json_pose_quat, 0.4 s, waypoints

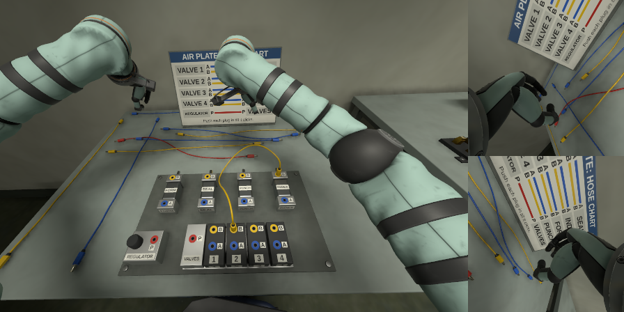R 662 21 157, 9 -43 -90, 98 19 0, 12, tips 14 22 90, 15 57 91, 5 36 62. L 595 359 188, -5 31 -95, -99 -15 0, 12, tips 15 -22 90, 15 -56 92, 5 -36 62. Base. Head 9 33. Camera 201 15 420, 68 12 -72, 14 -99 -3
{"right": {"position": [0.662, 0.021, 0.157], "rotation": [0.175, 0.618, 0.753, -0.142], "gripper": 0.012, "thumb": [0.014, 0.022, 0.090], "index": [0.015, 0.057, 0.091], "middle": [0.005, 0.036, 0.062]}, "left": {"position": [0.595, 0.359, 0.188], "rotation": [0.104, -0.749, 0.643, 0.121], "gripper": 0.012, "thumb": [0.015, -0.022, 0.090], "index": [0.015, -0.056, 0.092], "middle": [0.005, -0.036, 0.062]}, "base": [0.000, 0.000, 0.000], "head": [0.149, 0.581]}

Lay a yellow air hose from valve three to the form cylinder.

{"right": {"position": [0.663, 0.000, 0.034], "rotation": [0.302, 0.584, 0.712, -0.248], "thumb": [0.015, 0.022, 0.090], "middle": [0.005, 0.037, 0.062]}, "left": {"middle": [0.005, -0.036, 0.063]}}
